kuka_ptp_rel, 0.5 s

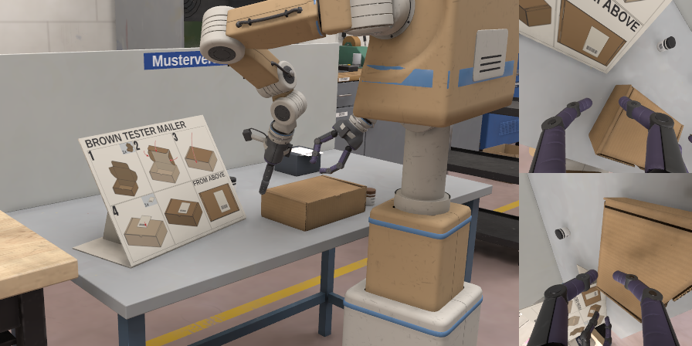R joints 81 19 -136 121 -12 -63 -29, 350 -101 131, 57 30 -77, -81 3 -59, 22, tips 0 -20 146, 0 19 147. L joints 81 21 -121 113 -43 -45 -72, 371 116 121, 43 -21 -88, 40 -83 39, 39, tips 0 28 146, 0 -28 147. Torso joints 638. Base. Camera -568 1355 548, 59 -77 -25, -79 -62 2

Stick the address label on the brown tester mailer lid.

R: PTP_REL {A1 -0.05, A2 5.02, A3 -0.89, A4 -0.22, A5 6.56, A6 3.07, A7 -8.69}
R: GRIP(21.6)
L: PTP_REL {A1 -0.14, A2 -0.06, A3 -0.06, A4 -0.14, A5 0.17, A6 -0.06, A7 -0.15}
SET_torso({t1 1.0})
SET_base({forward 0.0, left 0.0, turn_left -0.04})
